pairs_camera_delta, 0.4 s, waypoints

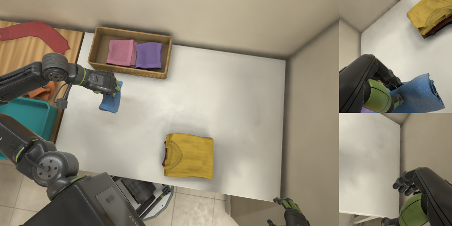R 368 348 654, -6 16 98, 45 -88 17, 60, tips 15 9 124, 21 84 125, 4 85 125, -12 85 122, -28 87 110. L -225 -74 725, 0 19 98, -100 -5 1, 9, tips 12 -28 124, 22 -51 126, 4 -51 127, -12 -48 121, -28 -49 110. Base. Camera 897, 0 -19 -98

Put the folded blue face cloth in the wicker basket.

R: position x=+1 y=+0 z=+0 rotation rx=-0.1 ry=-0.1 rz=+0.0 grip=-1 thumb thumb_x=+0 thumb_y=+0 thumb_z=+0 index index_x=+0 index_y=+0 index_z=+0 middle middle_x=+0 middle_y=+0 middle_z=+0 ring ring_x=+0 ring_y=-1 ring_z=-1 little little_x=+0 little_y=+0 little_z=+0 | L: position x=-14 y=+3 z=+0 rotation rx=+0.0 ry=-0.6 rz=-0.9 grip=-9 thumb thumb_x=+11 thumb_y=-54 thumb_z=-30 index index_x=-4 index_y=+31 index_z=-18 middle middle_x=+2 middle_y=+18 middle_z=-11 ring ring_x=+1 ring_y=+5 ring_z=-2 little little_x=+0 little_y=+0 little_z=+0 | base forward=+5 left=-1 turn_left=-1.2
